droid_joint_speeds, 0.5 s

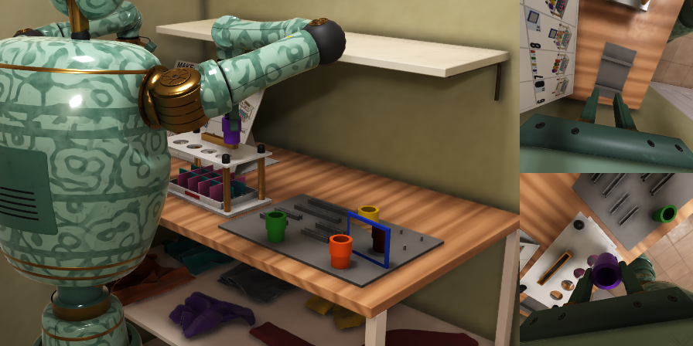R joints 120 43 -101 121 139 -104 157, 394 -159 230, -2 0 -100, -74 -67 2, 46. L joints 101 38 -82 69 133 -126 -33, 589 288 227, -1 0 -100, -95 32 1, 27. Torso joints 316. Base. Camera -1055 -1008 685, 83 45 -33, 47 -88 -1

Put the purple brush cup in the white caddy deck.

[-0.11, -0.76, 0.02, -0.65, -0.06, 0.12, 0.06, 0.67, 0.02, 0.00, 0.00, 0.01, 0.02, -0.01, 0.01, 0.76, -0.006, 0.000, 0.000, 0.000]
